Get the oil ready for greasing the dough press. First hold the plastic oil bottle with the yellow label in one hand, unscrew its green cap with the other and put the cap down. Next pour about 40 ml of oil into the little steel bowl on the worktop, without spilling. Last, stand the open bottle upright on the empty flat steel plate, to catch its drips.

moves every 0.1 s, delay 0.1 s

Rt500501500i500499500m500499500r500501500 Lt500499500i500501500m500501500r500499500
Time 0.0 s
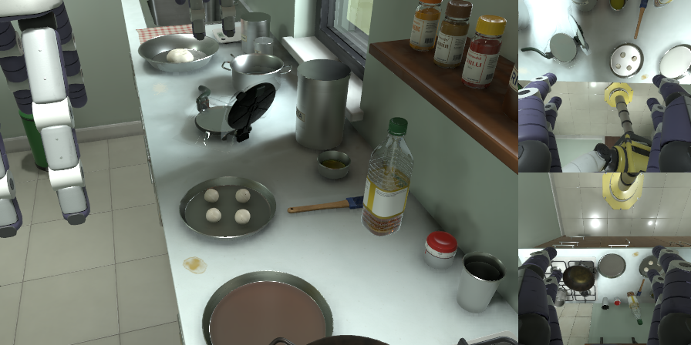C534 R441571364500600500471500596202t529383735i529616735m471616735r471384735e352516292 L467581515500600500529500404202t529617735i529383734m471383734r471617734e363534555

Rt500512500i500488500m500488500r500512500 L503502497500500498500t500488500i500512500m500512500r500488500
L506505492501501496500i500512500m500512500r500488500
Rt500510499i500489499m500489499r500511499 L511510486502502492500t500490500i500511500m500511500r500489500
Rt500506499i500490499m500490499r500510499 L517515478502502487500t500494500i500511500m500511500r500489500
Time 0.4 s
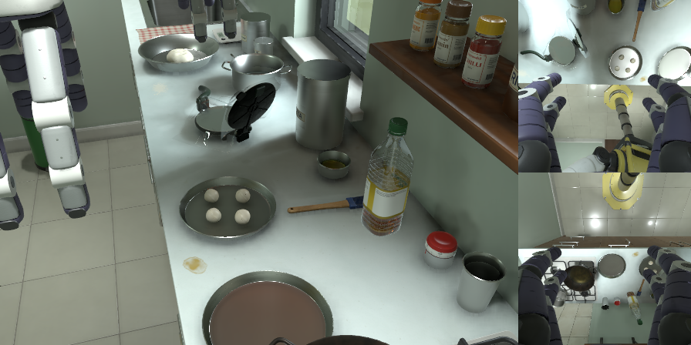C534 R441571365500600500471500596184t529395735i529605735m471605735r471395735e352516292 L469583513504600501528500404185t529605735i529395735m471395735r471605735e362534555

Rt500505500i500489500m500489500r500511500 L522520472502503483500t500495500i500511500m500511500r500489500
Rt500506500i500488500m500488500r500512500 L525523468502504481500t500494500i500511500m500511500r500489500
Rt500508500i500488500m500488500r500512500 L528525464502504479500t500493500i500511500m500511500r500489500
Rt500508500i500488500m500488500r500512500 L529525463502504477500t500492500i500511500m500511500r500489500
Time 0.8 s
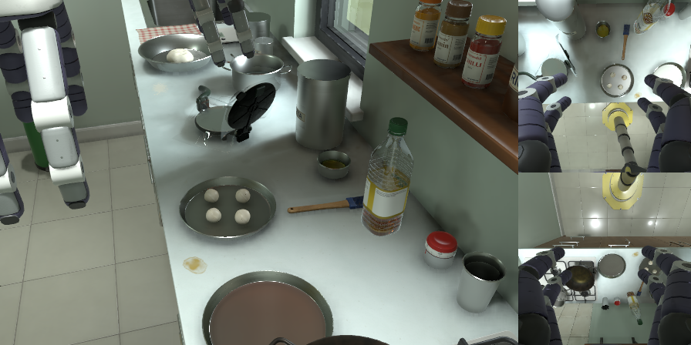C534 R441571365500600500471500596163t529403734i529591735m471591735r471409735e352516292 L480592501527596506524499403164t529598735i529408735m471408735r471592735e359534556

Rt500508500i500488500m500488500r500512500 L528525464501505477500t500492500i500511500m500511500r500489500
Rt500508500i500489500m500489500r500511500 L528526465501505478500t500492500i500511500m500511500r500489500e500508509
Rt500509500i500495500m500495500r500505500 L528527466501505478500t500491500i500505500m500505500r500496500e511516512
Rt500510500i500497500m500497500r500503500 L530528464501506478500t500491500i500505500m500505500r500495500e515513508
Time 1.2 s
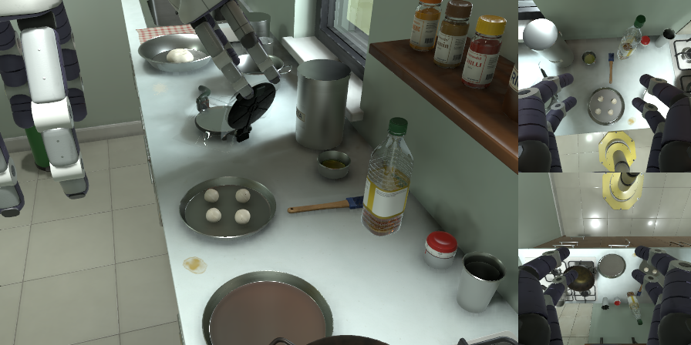C534 R440571364500600500471500596138t529414734i529577734m471577734r471423734e352516292 L494602486555583509519498402140t529587735i529421735m471421735r471578735e359534556

Rt500510500 L529528464502506478500t500491500i500503500m500503500e522514505
Rt500501500i500492500m500492500r500508500 L528527464502506478500t500499500i500505500m500505500r500495500e528515501
Rt500510500i500477499m500477499r500523499 L529528465502505478500t500490500i500521499m500521499r500479499e531512494
Rt500503500i500494500m500494500r500506500 L530529466502505479500t500497500i500501500m500501500r500499500e536509485
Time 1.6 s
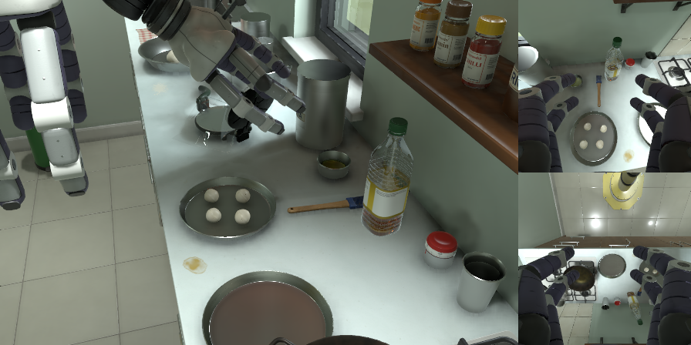C534 R440571364500600500471500596124t529422734i529572734m471572734r471428734e352516292 L508613471578562509512499401127t529579735i529426735m471426735r471574735e369537555

Rt500502500i500507500m500507500r500492500 L530529469502504480500t500493500i500505500m500505500r500495500
L531531473502502481500t500501499i500489500m500489500r500511500
Rr500492500 L533532481502498483500
Ri500503500m500503500 L533532489502495486500t500502500r500506500
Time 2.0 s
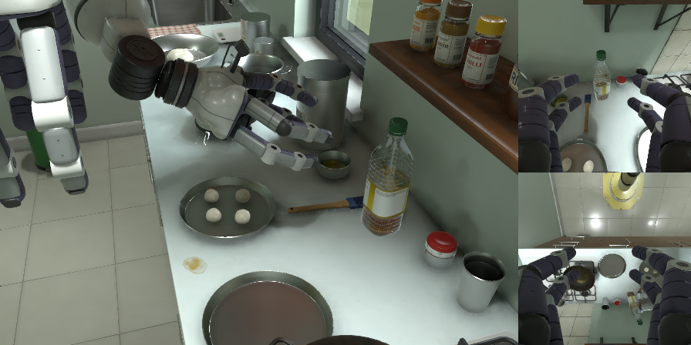C534 R440571364500600500471500596121t529426734i529573734m471573734r471426734e352516292 L522624459592539510511500401118t529573734i529430735m471430735r471571735e387541544

L531531496502493489500
L529529501502490491500e547524464
L524524504501491493500e540528475
L517518503501493495500e529527488
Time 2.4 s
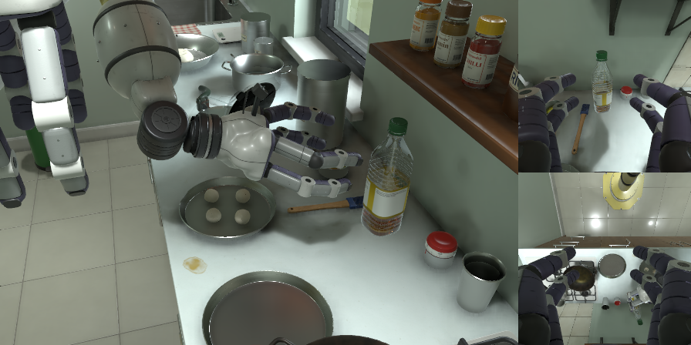C534 R441571364500600500471500596123t529426734i529574734m471574734r471426734e352516292 L535636459594525522523500403124t529574735i529425734m471425734r471574735e408549529

L509510503501496497500e518520495
L504504501
hold
hold
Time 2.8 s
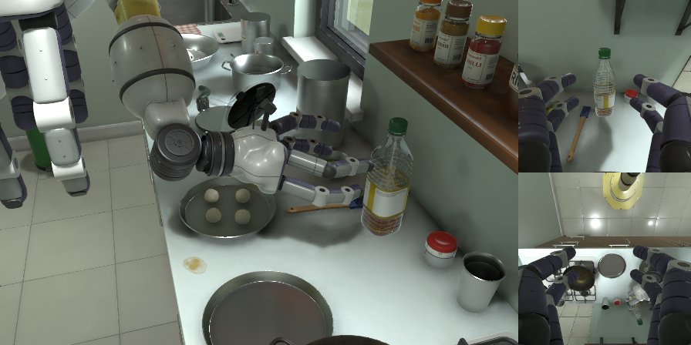C534 R441571364500600500471500596123t529426734i529574734m471574734r471426734e352516292 L539639460594521527528500404124t529574735i529425734m471425734r471574735e416557525

hold
Rt500512500i500488500m500488500r500512500 L504503501t500488500i500512500m500512500r500488500e503507504
L510507503e507516508
Rt500512500i500488500m500488500r500512500 L519513506t500488500i500512500m500512500r500488500e511524510
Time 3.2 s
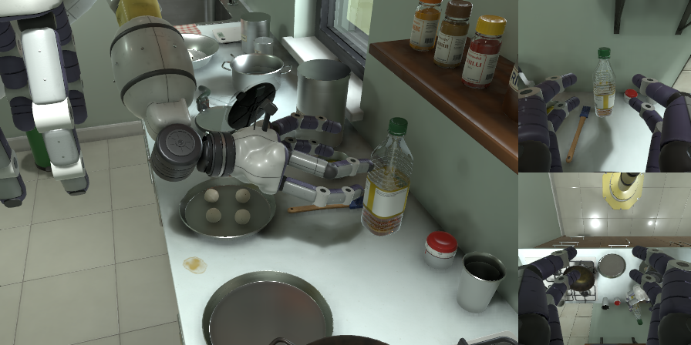C534 R440571364500600500471500596111t529432735i529569734m471569734r471431734e352516292 L540640460594521527528500404112t529568735i529431734m471431734r471569735e417558526

Rt500512500i500488500m500488500r500512500 L526518508t500497500i500506500m500506500e512524506
Rt500511500i500488500m500488500r500512500 L529520508t500487498i500520498m500520498r500480498
Rt500503500i500494500m500494500r500506500 L528520508t500495499i500507499m500507499r500493499
Rt500513498i500480497m500480497r500520497 L526519508t500501500i500498500m500498500r500502500
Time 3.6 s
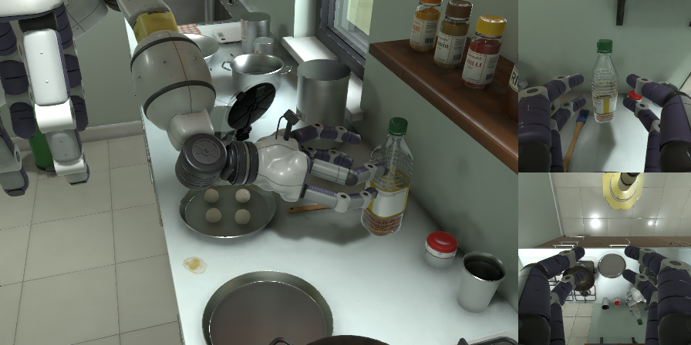C534 R441571365500600500471500596082t529447735i529554735m471554735r471446735e352516292 L551648463594521528529500404082t529555734i529447734m471447734r471553734e422567527

Rt500505499i500494499m500494499r500506499 L524518507i500491501m500491501
Rt500515497i500481496m500481496r500519496 L522516506
Rt500495502i500508502m500508502r500492502 L520515505
Rt500494502 L516511504
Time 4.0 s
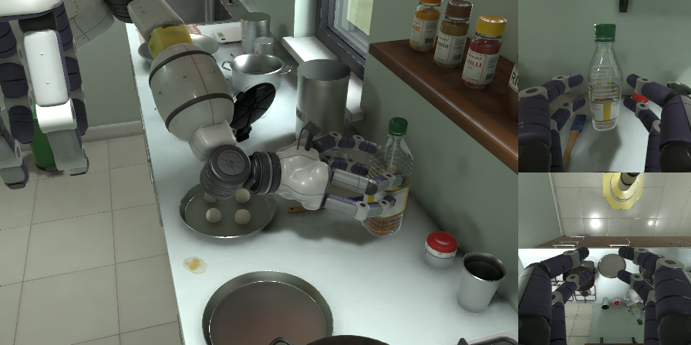C534 R441571364500600500471500596056t529458733i529539732m471539732r471461732e352516292 L561655467594521528528500404093t529560734i529441734m471441734r471559734e426573525

L511508504r500501500
Rt500498500 L505504502
Ri500501500m500501500r500499500
hold
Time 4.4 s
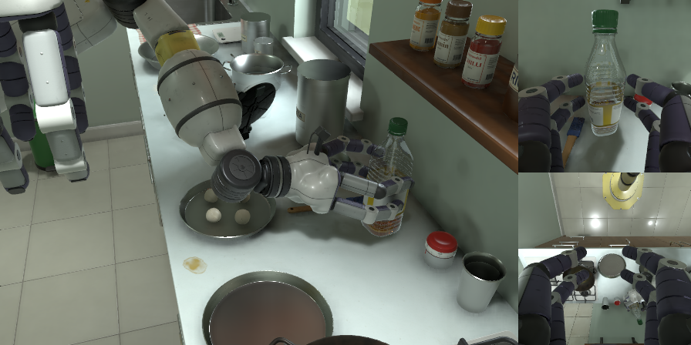C534 R441571365500600500471500596075t529450735i529551735m471551735r471449735e352516292 L565658468594521527528500404093t529560734i529441734m471441734r471559734e428575524

L500500500
L501500500t500494500i500506500m500506500r500494500
L503500501t500488500i500512500m500512500r500488500
L505500502t500488500i500512500m500512500r500488500
L504500502t500488500i500505500m500512500r500488500
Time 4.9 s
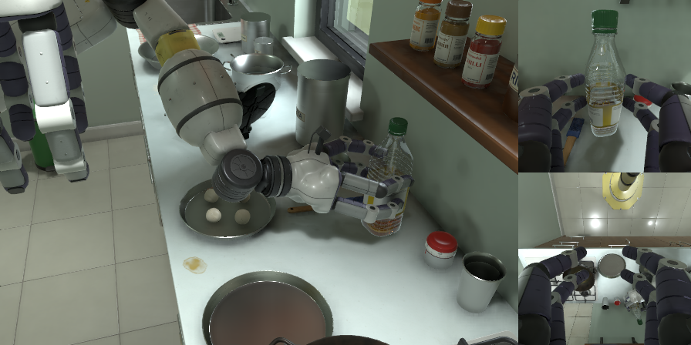C534 R441571364500600500471500596075t529450735i529551735m471551735r471449735e352516292 L566658468594521527528500404078t529551735i529448734m471448734r471552734e428575524

L502500500t500496499i500507499m500507499r500493499
Lt500485496i500525494m500523494r500477494
Lt500475492i500541488m500540488r500463488
Lt500471491i500545486m500544486r500458486
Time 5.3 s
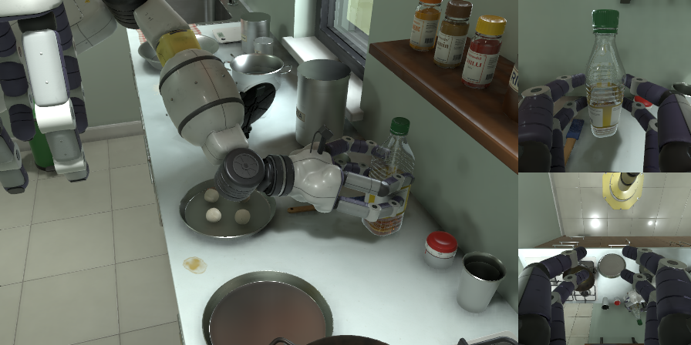C534 R441571364500600500471500596075t529450735i529551735m471551735r471449735e352516292 L567658468594521527528500404071t529547734i529450734m471451734r471548734e428576524

Li500543486
Lm500540487
Li500539487
Li500539487r500462488
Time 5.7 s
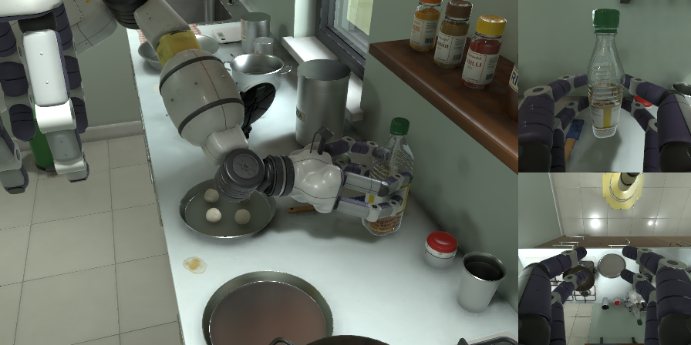C534 R441571364500600500471500596075t529450735i529551735m471551735r471449735e352516292 L567658468594521527528500404065t529544733i529454734m471455734r471545733e428576524

hold
hold
R502502503501501500500t500512500i500488500m500488500r500512500 L498494500
R504503506501503500500t500507499i500489498m500489498r500511498 L496487499
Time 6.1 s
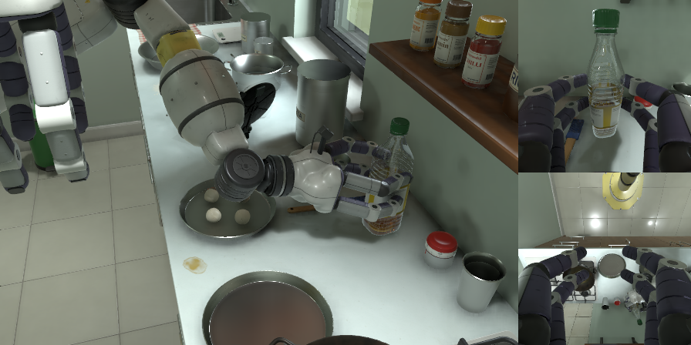C534 R441571365500600500471500596075t529450735i529550735m471550735r471450735e352516292 L567658468594521527528500404065t529544733i529454734m471455734r471545733e428576524

R505504508502503500500t500503500i500496500m500496500r500504500 L493474498e490488509
R505504509502503500500t500504499i500496499m500496499r500504499 L487466497500502500500e485484514
R507506512503505500500t500515496i500481495m500481495r500519495 L475467494502507500500
R510509517504507500500t500504500i500497500m500497500r500503500 L464476490503513501500
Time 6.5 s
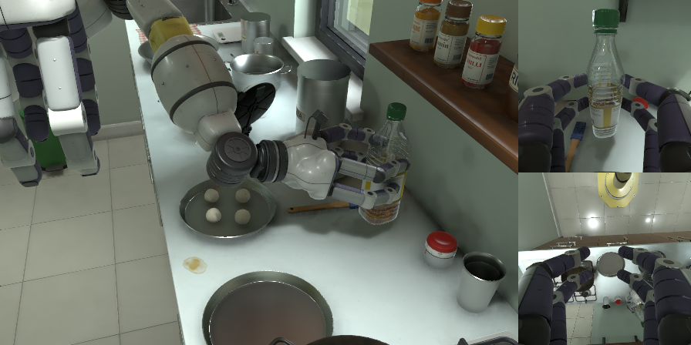C534 R443573368500600503476497597056t529459734i529540734m471540734r471459734e354517293 L562647467595521525525501403065t529544733i529454734m471455734r471545733e424571527

R513511521505509500500t500506499i500491498m500491498r500509498 L458488491504516502500
R514511522505509500500t500494502i500508503m500508503r500492503 L460495491505516502500
R512509516504507500500i500506502m500506502 L468499492504513501500
R508506511503505500500r500493502 L479499494502509501500
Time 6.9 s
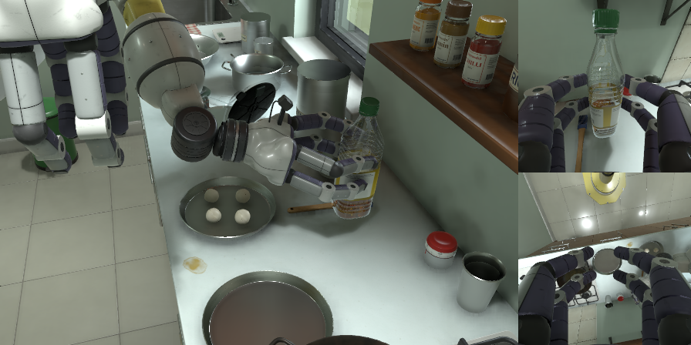C534 R448577377499600509489491599044t529464733i529534733m471534733r471466733e358519297 L545642462597522505504508400065t529544733i529454734m471455734r471545733e411565542

R505504508502503499500 L486500496502507501500
R505504507502503499500 L486500495502507501500
R504504508502503499500 L484500495501506501500e492522526
R506504508503504500500 L484499495502506501500e492549544
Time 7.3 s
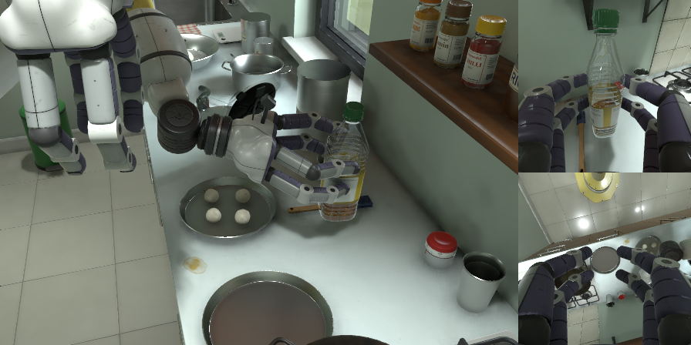C534 R451579381500599512494488599052t529461734i529539734m471539734r471461734e360521299 L539642459597523496493511401065t529544733i529454734m471455734r471545733e405565550

R508505511503504500500 L482500497502508501500e488558548
R508506513503505500500 L480498498502510500500e482543539
R507506512503505500500 L477497495502511499500e478524531
R509508514504507500500 L471497492503513500500e473515529
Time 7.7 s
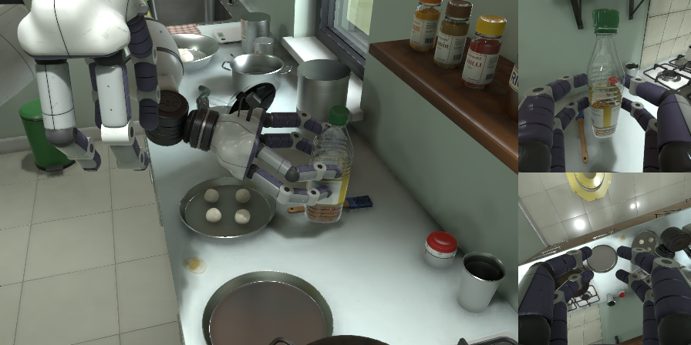C534 R454581385501599516500484599052t529461734i529539734m471539734r471461734e362522300 L532642457596526488484514402065t529544733i529454734m471455734r471545733e400583567

R513511520505508500500 L465498491504516501500
R514513524505509500500 L461498490504518502500
R514512524506510499500 L458498489505519502500
R514511523506510499500 L458498488505518502500
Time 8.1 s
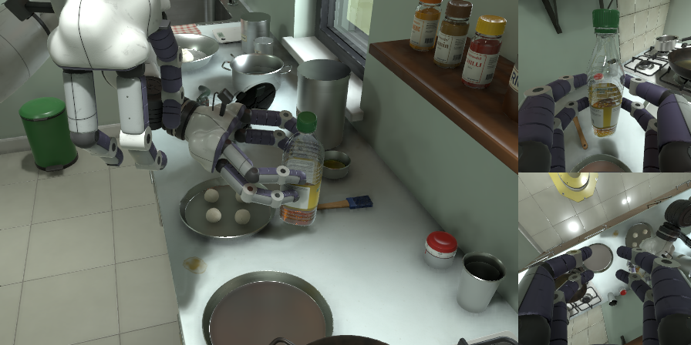C534 R459586395502597522513478597052t529461734i529539734m471539734r471461734e366524304 L515641452590528467461520410065t529544733i529454734m471455734r471545733e387588579

R515512522506510499500e504503509 L458497488505518502500
R515512523506510499500e504503509 L460498489505518503500e468517521
R514511523506509499500e504503507 L460498489505518503500e472524520
R513510521505508499500 L461498488504518503500e476525517
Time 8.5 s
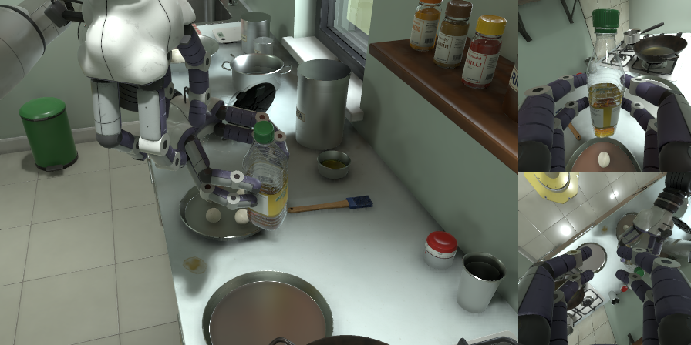C534 R466591405506595530528470591052t529461734i529539735m471539735r471461734e368527308 L497641446578535448439525425065t529544733i529454734m471455734r471545733e373593588

R512509518505508499500 L463497488504517502500e480518512
R510508515504507499500 L465498489504516502500e482508509
R507507511503505499500 L466498489504515502500e485502506
R506505509503504499500 L469497490503514502500e488499504
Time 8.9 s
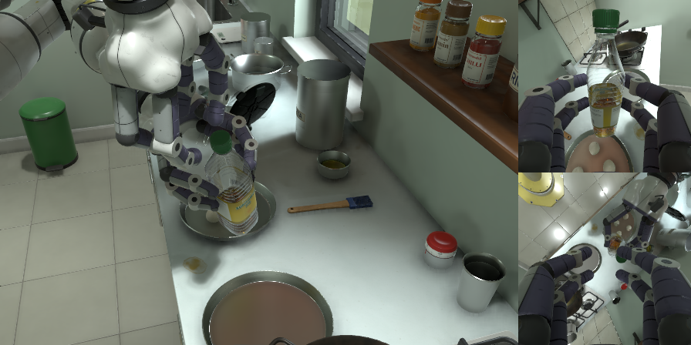C534 R471595413509594534537465586052t529461734i529539735m471539735r471461734e370529311 L481641440563540434423528443065t529544733i529454734m471455734r471545733e364601594

R504504508503503500500 L475498491503512502500e493497502
R504503506502503500500 L483498493502509501500
L492500496
hold
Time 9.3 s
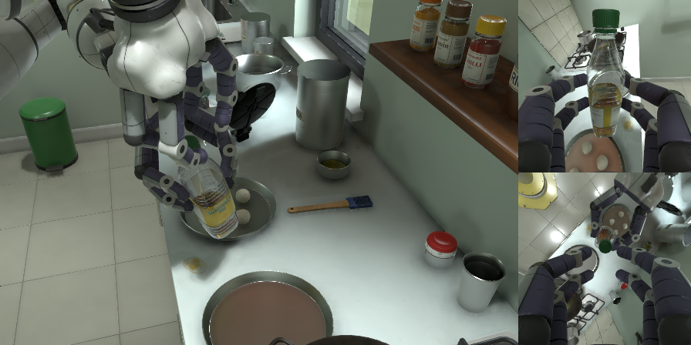C534 R473597416511593536541463583052t529461734i529539735m471539735r471461734e371529313 L471640437553543427415529455065t529544733i529454734m471455734r471545733e360602596

R499499500
L500499500501501501500
hold
hold
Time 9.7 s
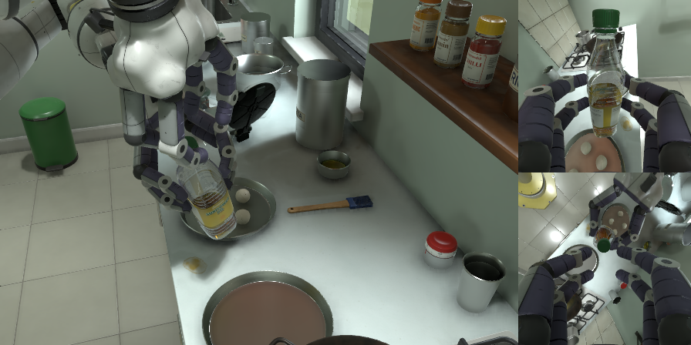C534 R473597416511592537541462583052t529461734i529539735m471539735r471461734e371529312 L471640437552544427414528456065t529544733i529454734m471455734r471545733e360601596

hold
R501505503500498499500
R502512506499495498500
R503519509499493497500
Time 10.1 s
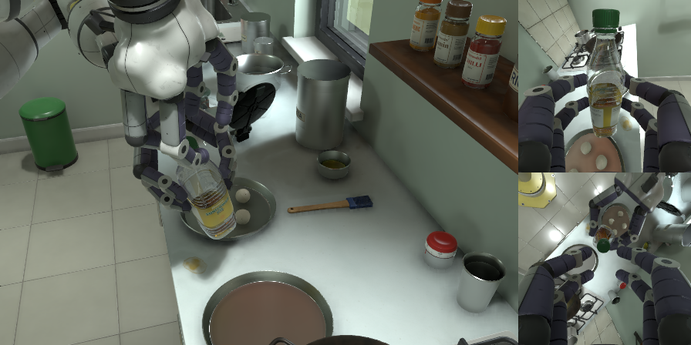C534 R473598417511592537539462584052t529461734i529539735m471539735r471461734e371529312 L471640437551544427414528457065t529544733i529454734m471455734r471545733e360601595

R503521511499492496500
R503519509499492497500
R502515507499494498500
R501507504500497498500
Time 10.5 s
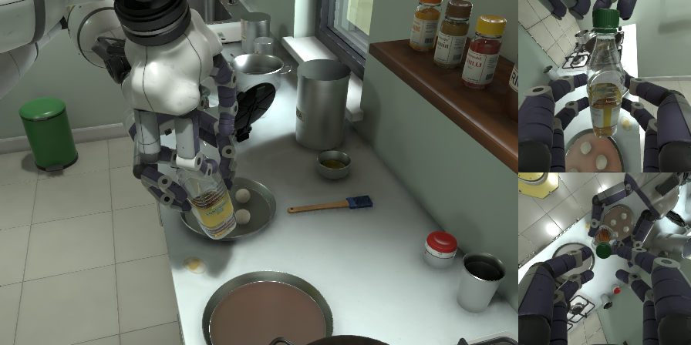C534 R474606421511593536527462589052t529461734i529539735m471539735r471461734e375532314 L471640437551544427414528457065t529544733i529454734m471455734r471545733e360601595

Lt500476493m500539486
R499499500 L499499500
hold
Rt500505500i500494500m500494500r500505500
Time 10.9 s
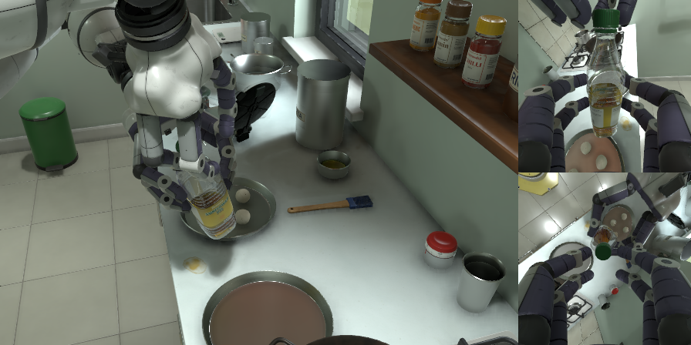C534 R474607421512592537525462589052t529461734i529539735m471539735r471461734e375533314 L471640437551544427414528457065t529544733i529454734m471455733r471545733e360601595

R501500499t500511500i500488500m500488500r500511500
Ri500488500m500488500r500511500
R501500499t500511500i500488500m500488500r500512500
Rt500499500i500499500m500494500r500507500
